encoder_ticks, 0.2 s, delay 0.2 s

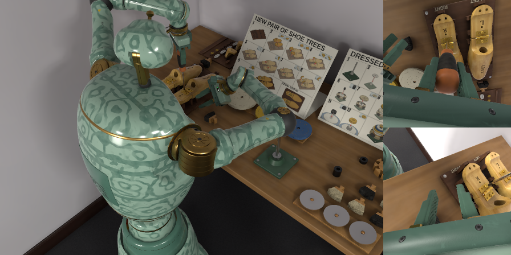R joints 89 12 -93 86 -70 70 -132, 376 116 961, -51 60 -62, 31 80 51, 33. L joints 146 54 -123 122 147 -101 71, 396 249 1088, 0 0 -100, 32 95 0, 29. Torso joints 298. Base. Camera -345 -805 1982, 41 57 -71, 77 -63 -6
3059,2182,991,3030,1248,2849,546,33,3711,2667,654,3440,3721,900,2861,29,298,0,0,2048

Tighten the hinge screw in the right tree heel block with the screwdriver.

3060,2183,991,3031,1248,2849,547,33,3723,2664,626,3447,3706,932,3114,19,298,0,0,2048
